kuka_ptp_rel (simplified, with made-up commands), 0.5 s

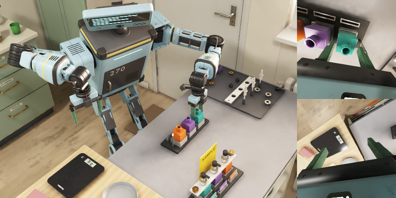R joints 9 125 25 116 123 -81 35, 403 -362 324, 0 0 -100, 0 100 0, 110. L joints 103 43 -86 105 -99 88 -101, 490 200 109, 0 -1 -100, -30 95 -1, 62. Torso joints 427. Base. Camera 1574 -738 1362, -67 40 -63, 55 83 -6

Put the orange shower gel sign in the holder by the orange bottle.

L: PTP_REL {A1 3.44, A2 10.75, A3 4.55, A4 12.49, A5 6.11, A6 5.89, A7 14.57}
L: GRIP(19.9)
